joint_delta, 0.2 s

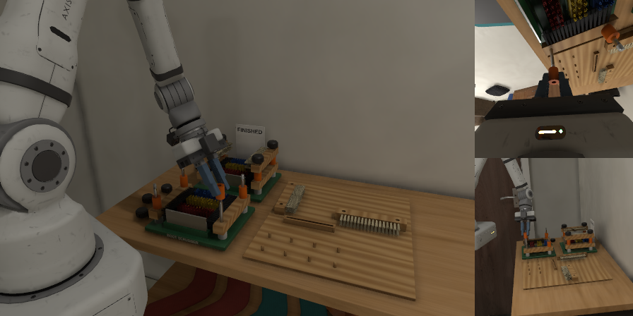R joints -19 25 136 -53 38 -27, 419 7 144, 7 -49 -87, 100 7 5, 19. Torso joints 535. Camera -41 -498 491, 66 65 -38, 69 -72 -2

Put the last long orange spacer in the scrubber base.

R497509503490494516481
